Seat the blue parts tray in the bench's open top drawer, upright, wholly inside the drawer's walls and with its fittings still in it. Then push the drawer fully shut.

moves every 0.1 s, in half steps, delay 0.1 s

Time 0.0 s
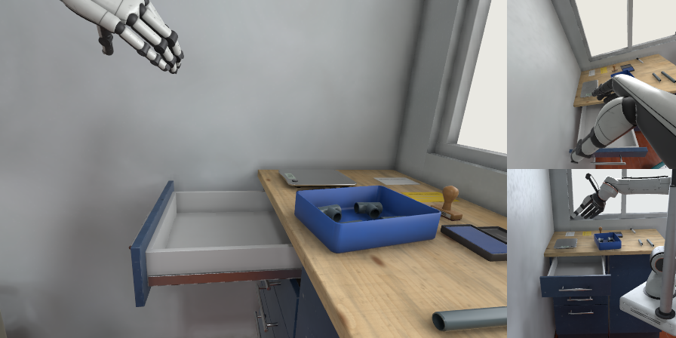C515 R436478411502565576599508491136t521485675i530648677m506649678r482650673l460647646e393446260

hold
R513504499497500497500t500506501i500494501m500494500r500494500l500496502
R532512498490498491500t500511501i500489501m500488500r500488500l500492504
R553522495484496483500t500511501i500488501m500488500r500488500
R570532491481494477500t500512500i500489500m500488500r500488500
R582536486481490470500t500512500i500489500m500488500r500488500l501497502
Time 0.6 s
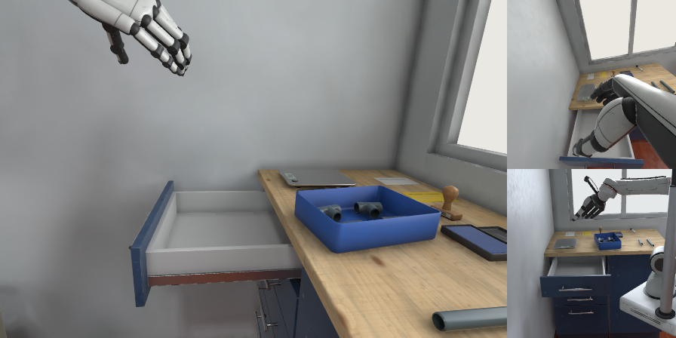C515 R444482410506571570600498493119t521496677i530636678m506637678r482637673l460640650e391445262

R585536483483486469500t500512500i500490500m500488500r500488500l501496502
R584538478485484469500t500512500i500489500m500488500r500488500
R583538476487484470500t500512500i500489500m500488500r500488500l500494503
R584538472487482470500t500510500i500489500m500488500r500488500l500492503
R582538470489480470500t500510500i500489500m500488500r500488500l500491503
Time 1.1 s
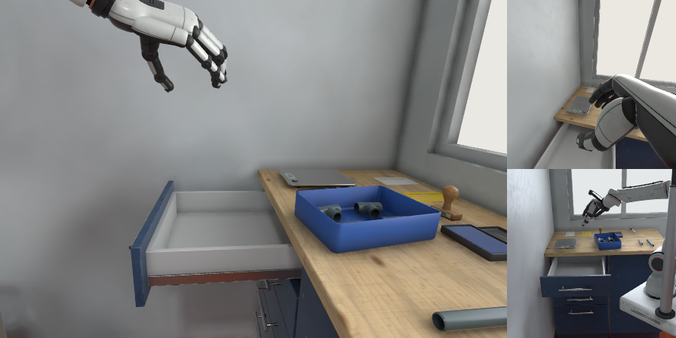C515 R467493405516578561595472511081t521515677i530618678m506617678r482617673l461633653e381444266

R581536467489478472500t500509500i500488500m500488500r500488500l500490501
R581536465489478472500t500509500i500488500m500488500r500488500l499492500
R584534464490476475500t500509500i500489500m500494500r500495500l499494499
R580532461490474477500t500509500m500495500r500495500l500492499
R579530458489474479500t500501500m500498500r500497500l500488500
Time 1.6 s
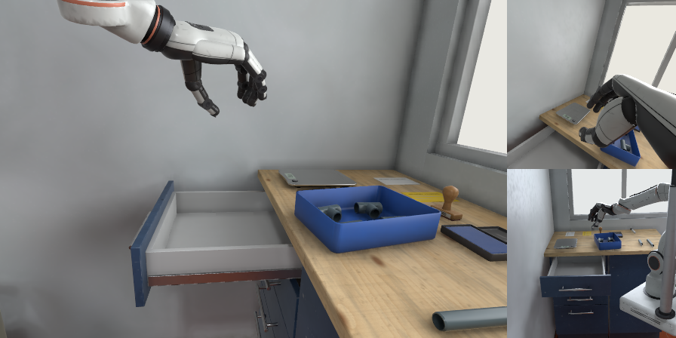C515 R489503398522579557580452536049t521530677i530599678m506601678r482601673l461617655e376441279

R577528458489472479500t501511498i500492498m500493499l500486500
R576530462490472481500t500503500i500499500m500498500l500499500
R576532462490472483500t500506499i500497499m500498499l500499500
R574532463490470483500t501514497i500494499m500497499l500497500
R572532463490470483500t500499500i500502500m500501500
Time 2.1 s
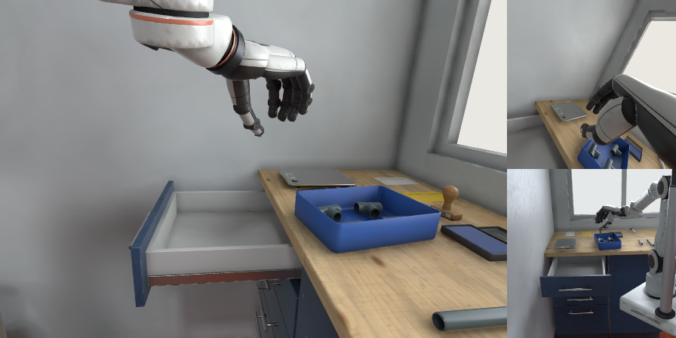C515 R510512387521581555557444560036t522538676i530594677m506596677r482598673l461606655e390437296

R569532464492470483500m500502501
R567530464491468485500t499491502i500506501
R568530462491468485500
R568530462492468483500
R565530463492468483500
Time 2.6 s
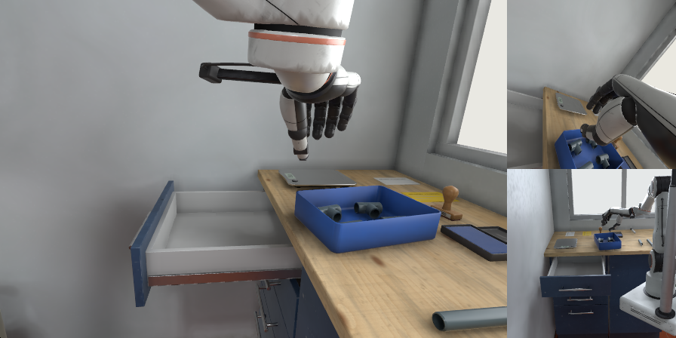C515 R531521377517583554523444579040t521536676i530597678m506597678r482598673l461601655e425442302

R565530463493470486500
R566530461494470484500
R566530461492468483500
R566530461492468483500
R566532461492470483500
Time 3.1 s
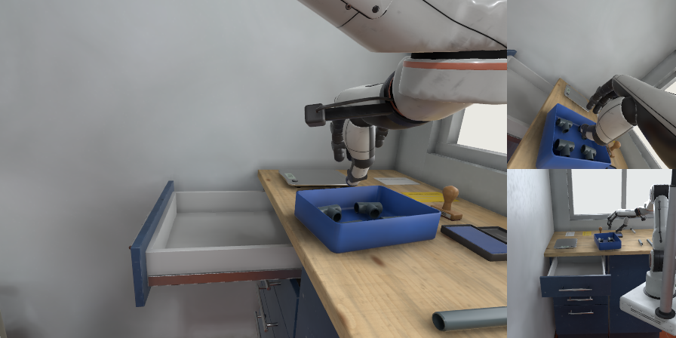C515 R547528367514584552493448585040t521536676i530597678m506597678r482598673l461601655e447453300

R563530463492472481500
R561528462493472480500
R554526467492476481500
R541522476495482486500
R522510487498492491500
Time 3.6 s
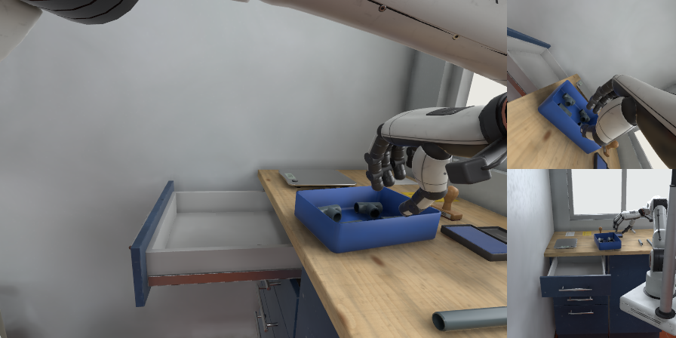C515 R563537358514585550463458583040t521536676i530597678m506597678r482598673l461601655e469474298

R506500493499498496500
hold
R498496499
Rm500499500r500499500
R497514505t500505500i500496500m500495500r500495500l500495500
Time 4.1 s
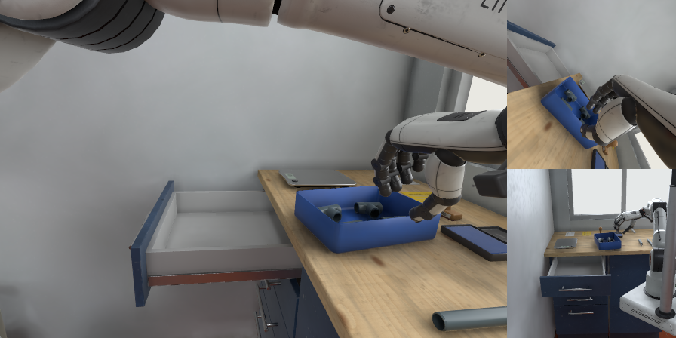C515 R565538357515585550460459582040t521536676i530597678m506597678r482598673l461601655e472480298

R495542513
R494558515i500495500m500495500r500495500l500495500
R494556509t500503500i500495500m500495500r500495500l500494500
R495542503501500498500t500503500i500495500m500495500r500495500l500494500
R496530501t500503500i500495500m500495500r500495500l500494500
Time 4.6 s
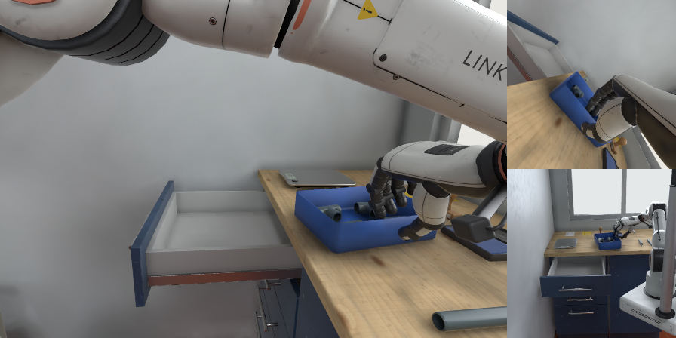C515 R565551359515585550460459582026t522542676i530589678m506589678r482590673l461592655e474482299

R496514499t500504500i500495500m500499500r500495500l500494500
R496504499i500495500m500501500r500495500l500494500
Rt499504500i500495500r500499500l500494500
Rt499504500i500494500r500501500l501494500
Rt500504500i500494500l501494500
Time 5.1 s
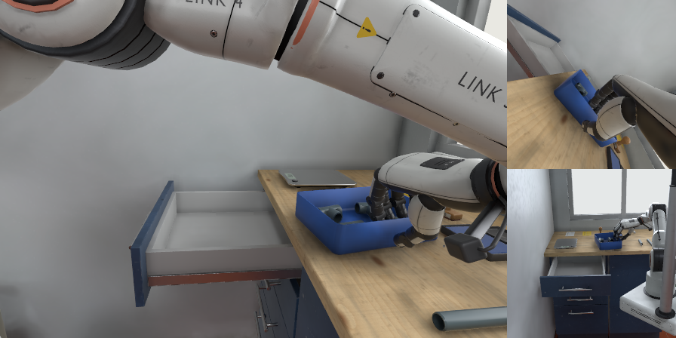C515 R565554359515585550460459582017t521548676i530583678m506589678r482586673l461583655e474483299

Rt500504500i500500499l500494500
Rt500504500
Rt500504500i500503500
Rt500504500
Rt500504500
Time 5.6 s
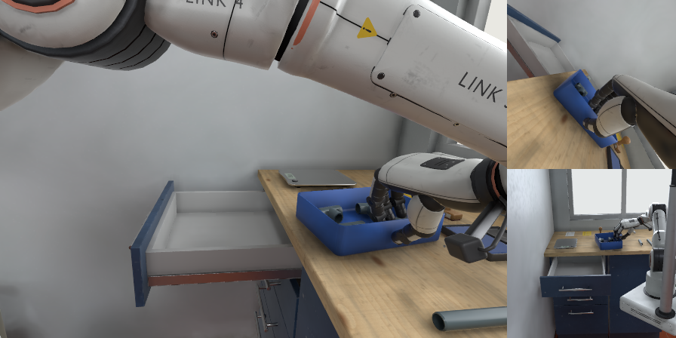C515 R565554359515585550460459582011t521553676i530583678m506589678r482587673l461577655e474483299

R498498499t500504500
Rt500504500
R498486499t500500499i500499500m500499500r500499500l500504500
R496468499t500507497i500495498m500497499r500498499l500506500
R496456499t502518493i499488496m500494498r500497499l500504500
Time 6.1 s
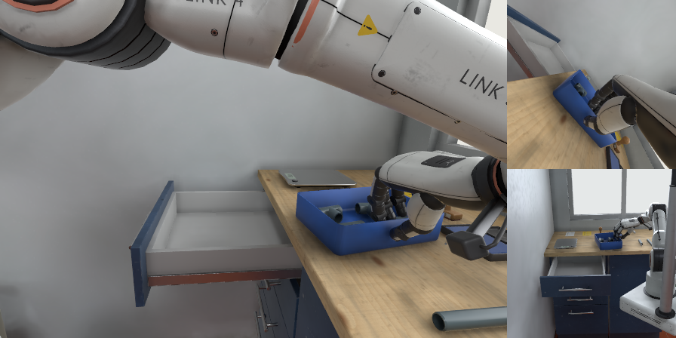C515 R565552359515585550460459582007t522557676i530582678m506588678r482586673l461579655e474482299

R498454499t503528489i499484494m500491497r500496499
R498464501t503527489i499483494m500493497
R498480501t503524489i499482493
Ri499481493r500498500
Rm501494498
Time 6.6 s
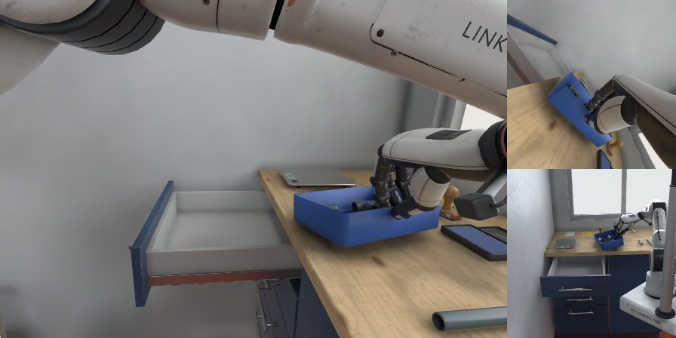C515 R565544359515585550460460582000t521563674i530581678m506584677r482582672l461582655e472480299

Rt503523490
Rr500498499
R496496499
R494494498
Rt504524490m500493497
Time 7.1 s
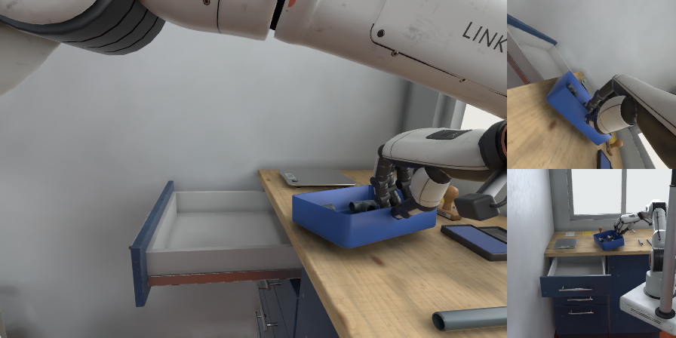C515 R565544359515585550460459582000t521563674i531581678m506584677r482579671l461582655e472479299

hold
R496496499
hold
R496498499
R499506498
R500514494
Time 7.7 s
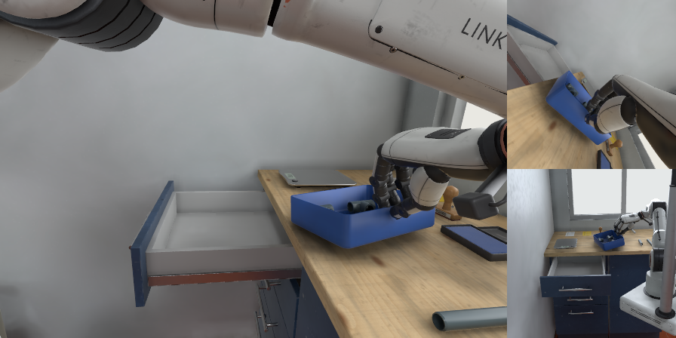C515 R565544359515585550459459582000t522563675i531581678m506584677r482579671l461582655e472479299

R500518492
R500518492i498481493m500492497l500499500
R500518492
R500516494
R499506496
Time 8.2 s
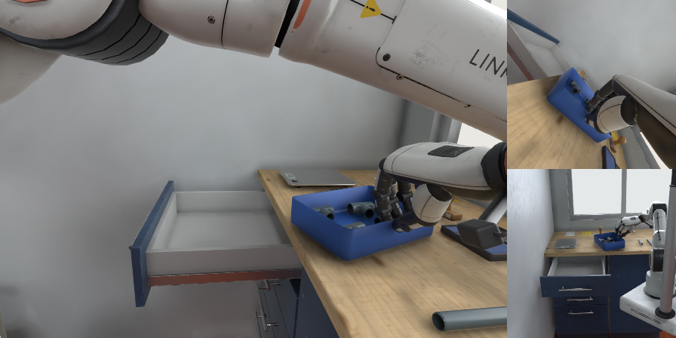C515 R565550357515585550460459582000t522563675i531580678m506583677r482579671l460581655e473482298

hold
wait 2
Rt502513495i499491496m500496498
R498498499500498500500t501500500i500499500m500499500
R498498501500492500500t500499500i500501500m500501500r500501500l500501500
R498498501500488500500t500499500i500501500m500502500r500502500l500502500
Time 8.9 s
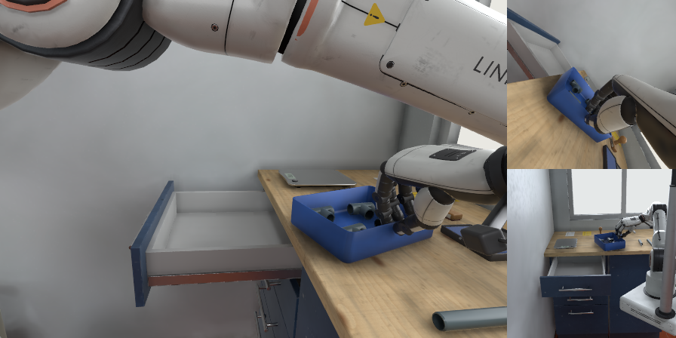C515 R566550357514585550458459581000t522561675i531581679m506584677r482579671l460581655e475484298

R497502503500482500500t500499500i500502500m500503500r500503500l500503500
R497506503500480500500t500498500i500502500m500503500r500504500l500504500
R497510503500484500500t500485500i500508499m500509500r500510501l500509500
R496510501500492500500t500479500i499509499m500509500r500511501l501510500
R496510501500496500500t500485501i499506500m500506501r500507501l500509500
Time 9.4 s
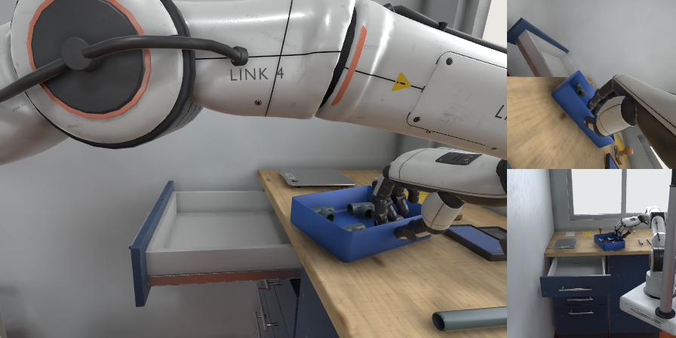C515 R565552357507585552447459574016t522552676i531587678m506591677r482587671l460589655e480495299

R498506501t500494501m500500501r500502501
Rm500497501
R498498499m500497500
hold
Rl501499500
Rt500503500i500497500m500497500r500497500l501496500
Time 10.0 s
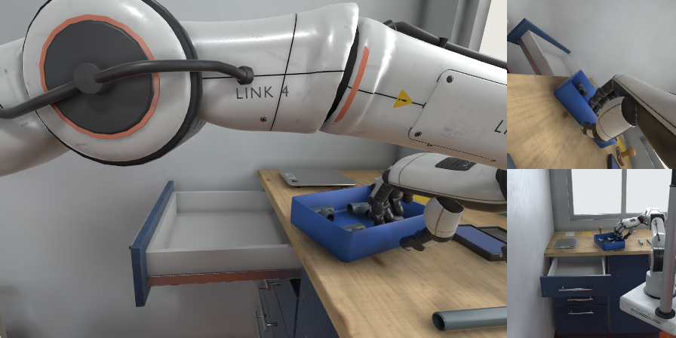C515 R565553357507585552446459574029t522542677i530591678m506591678r482592673l460595655e481498299

R496500501t500505500i500495500m500495500r500495500l500494500
Ri500494500m500495500r500495500l500494500
Rt500504500i500494500m500495500r500495500l500494500
Rt500504500i500494500m500495500r500495500l500494500
Rt500504500i500494500m500495500r500495500l500494500
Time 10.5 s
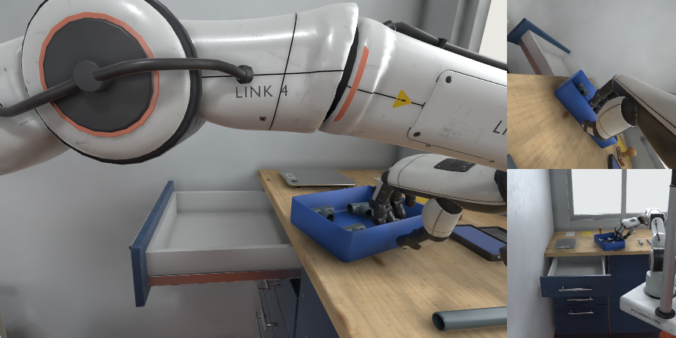C515 R565554358507585552446459574016t522547677i530584678m506585678r482585673l461587656e481498299

Rt500504500i500494500m500495500r500495500l500494500
Rt499504500i500494500m500495500r500495500l500494500
Rt499504500i500493499m500495500r500495500l500495499
Rt500505500i500499499m500495500r500495500
Rt501505498i499496498m500499499r500493500l500496500
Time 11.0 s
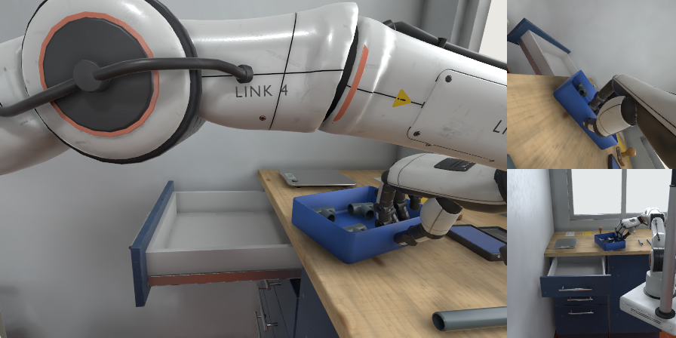C515 R565554358507585552446459574003t521552677i530576679m506577678r482578673l461577655e480498299

Rt502517494i499490497m500497498r500497499
Rt503528488i499484494m500494496r501494497
Rt504531487i499483493m500493496r501493497
Ri498482493r501494498l500499500
Rt503530488i498483493r501495498
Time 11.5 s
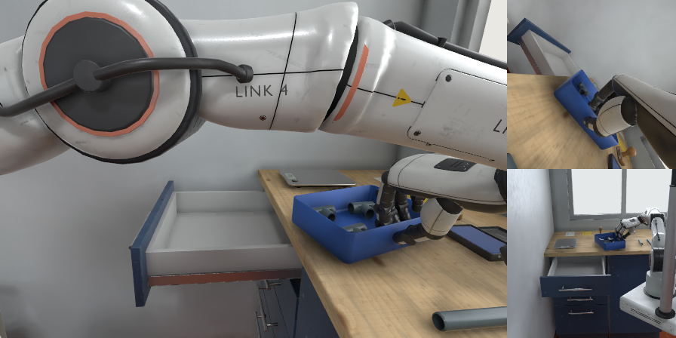C515 R565554358507586551446460574000t522555676i530574678m505575677r482575673l461574655e480498299

Rr501494498
Rm501494498
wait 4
R496494501
R496478501
R498460499
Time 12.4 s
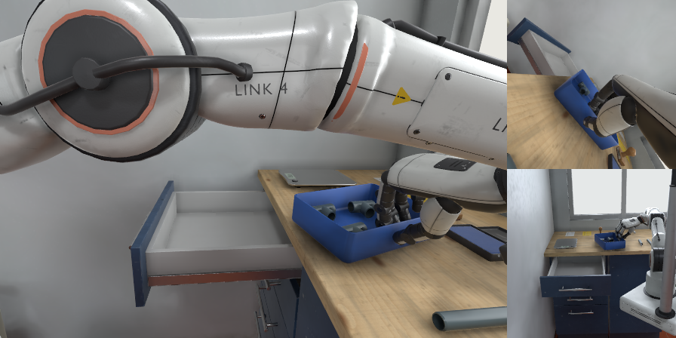C515 R565554358507586551446460574000t522555676i530574678m506574677r482575673l460573655e480498299

R498448499r501494497
R496452499
R496468499
hold
R496498499
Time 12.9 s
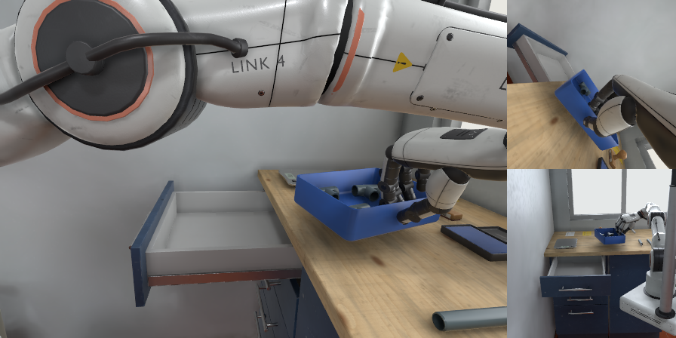C515 R565543358507586551446460574000t522555676i530574678m506574677r482574673l460573655e480496299

hold
R494496500
R483496508502502501500
R471496515
R454494525502504501500
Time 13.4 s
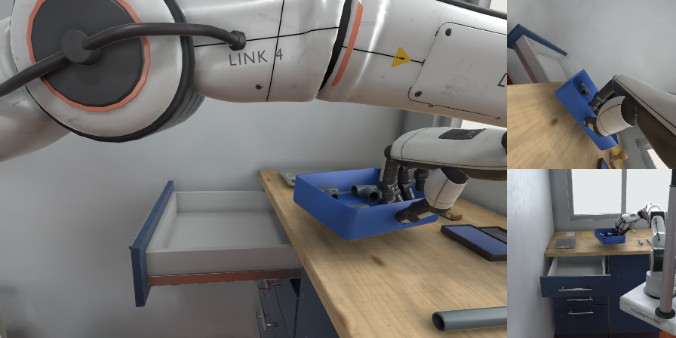C515 R564544358507586551447460574000t522555676i530574678m506574677r482574673l460573655e479493300

R442494531500506500500
R430494538501506498500
R420494545501506498500
R411496549500506500500
R403496553500508500500
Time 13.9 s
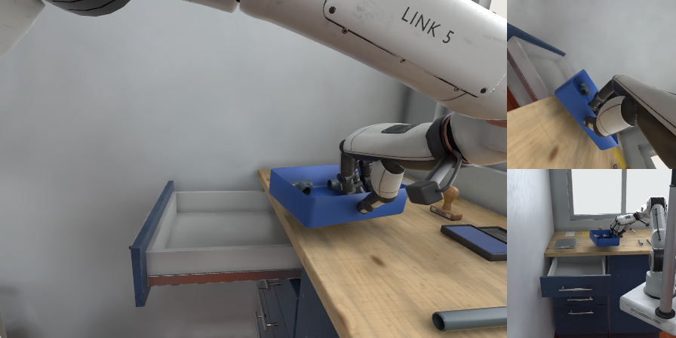C515 R549544368510586551451460577000t522555676i530574678m506574677r482574673l460573655e465469303

R402496553500508500500
R399494554499508502500m500496498r501494497
R399494554499506502500
R401496557500506500500
R402496557500508500500
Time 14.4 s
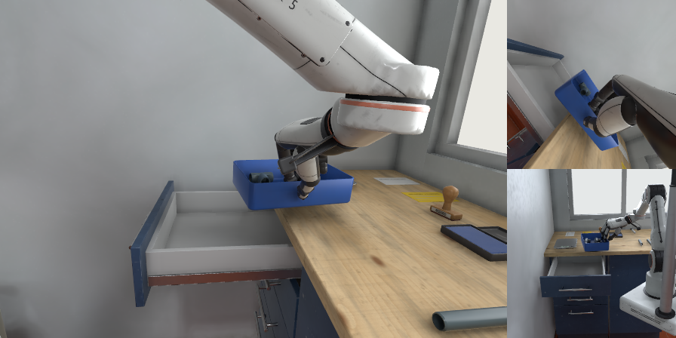C515 R523544382515587548457462582000t522555676i530574678m506574677r482574673l460573655e443451307

R401494557500508500500
R401494555502508501500
R403494553502508501500
R405496556502508501500
R404500558502508501500
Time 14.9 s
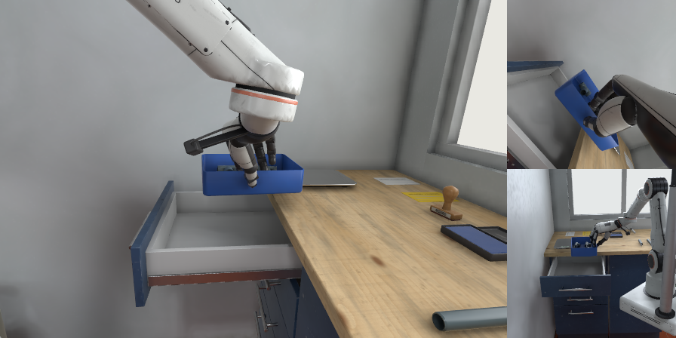C515 R495544399520587544465464586000t522555676i530574678m506574677r482573673l460573655e418440308

R409512555502506501500
R423532548502504501500
R446556540502504501500
R476580527
R498592514
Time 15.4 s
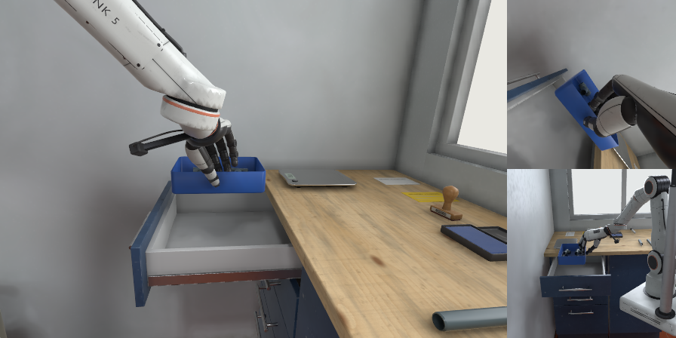C515 R476551411523588542469466589000t522555676i530574678m506574677r482574673l460573655e412439309

R511590507
R512580503
R508570500t501530488
R504560499
R502550499
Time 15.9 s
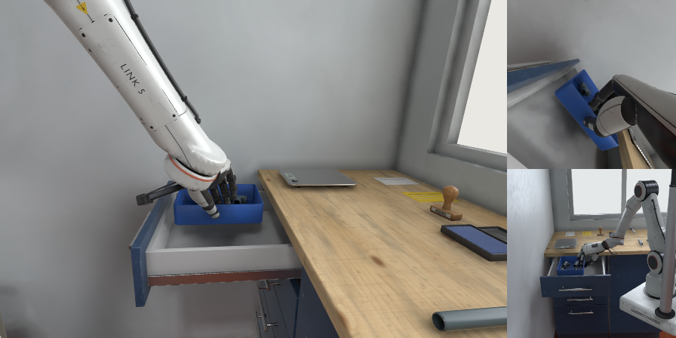C515 R477577413522588542469465589000t522555676i530574678m506574677r482573673l460573655e430447322

R501540498
R501532498
R499528498
R499522498
R499514498
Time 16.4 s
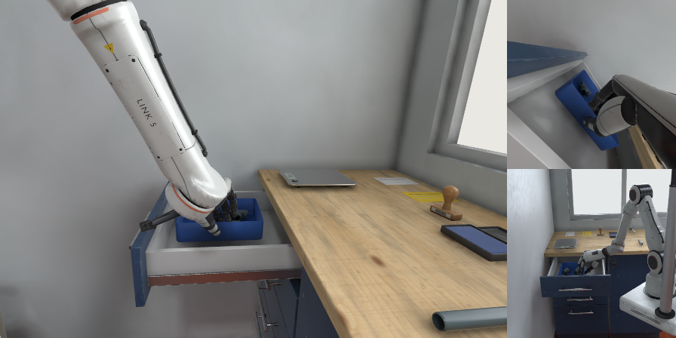C515 R477587413522588542469465589000t522555676i530574678m506574677r482573673l460573655e435451326

R501506498502500499500
hold
hold
R499496498
hold
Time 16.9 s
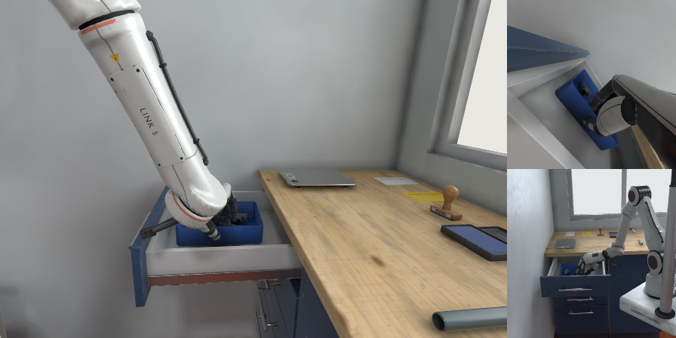C515 R477589413523588542469465589000t522555676i530574678m506574677r482573673l460573655e437453327

hold
R501498498
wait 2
Rm501497499r501494497
hold
R501498498t500519493i499489496m500498499r501496498
R501500498t500503499i500498499m499499499r500499500
R499502498t500499500i500501500m499501500r500501500l500501500
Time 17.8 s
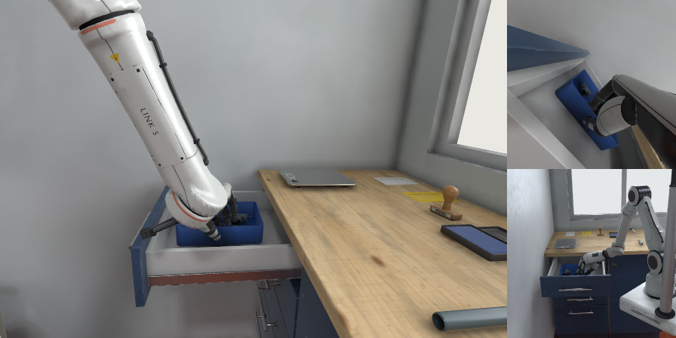C515 R477589413523588542469465589000t522555676i530575678m506574677r482574673l460573655e437453327

R499504498t500498500i500501500m500501500r500501500l500502500
R499502498t500498500i500501500m500502500r500502499l500503500
R499496498t500498500i500502500m500502500r500502499l500503500
R499480498t500493500i500513501m500509500r500510500l500507500
R497452497t500488500i499515499m500514500r500516500l500517500
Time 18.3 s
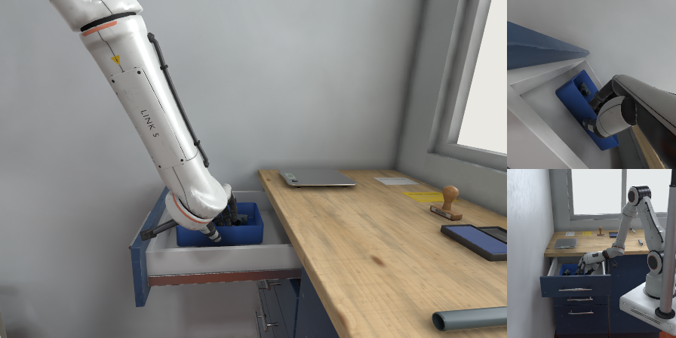C515 R477589413523587543469465588004t522552676i531577679m505577677r482577672l460576655e438453327

R492428498t500484500i499518500m500516500r501512500l500516500
R488408499t500489500i499510499m500512500r500513500l499516500
R477400502499500502500t500495500i500505500l500510500
R457406507498500506500l501506500
R434426514499502512500r500501500
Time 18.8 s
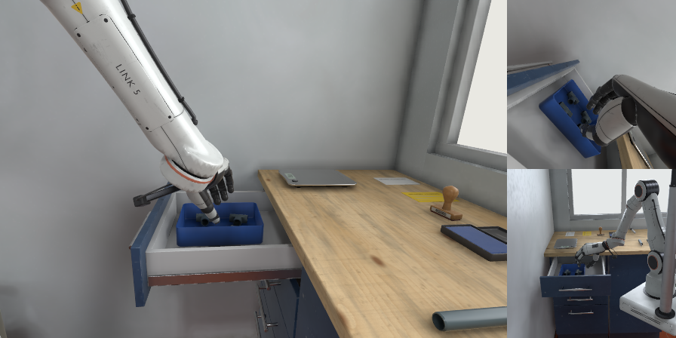C515 R474567413522588543470464588040t521535676i530597678m505596677r482598673l460599655e419442316

R416452522501504521500
R405476525499504527500
R400492528501504529500
R398496527501504529500
R398500525501504529500
